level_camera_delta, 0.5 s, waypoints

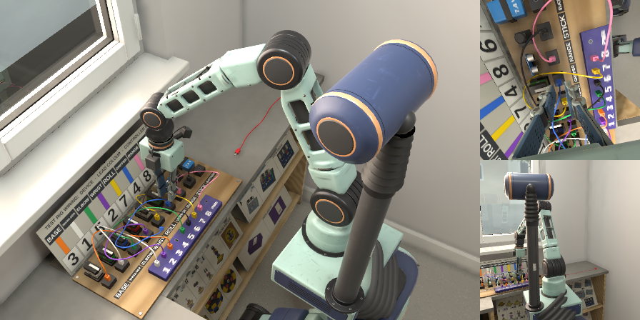R -197 1095 872, -2 100 -6, 87 -1 -48, 20. Base. Camera 1187, 0 74 67, 100 0 0

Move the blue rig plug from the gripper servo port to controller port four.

R500532500499501500500 B500500500
